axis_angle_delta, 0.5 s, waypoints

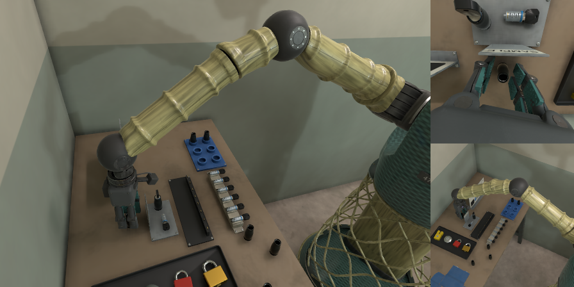R 937 -443 42, 0 1 -100, 52 85 0, 40. Base. Camera 1059 39 676, -51 -60 -61, -80 59 9

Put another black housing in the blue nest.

position: 0.0 0.0 -0.4; rotation: -0.21 -0.98 0.00 0.1; gripper: 0.0
base: 0.0 0.0 0.0
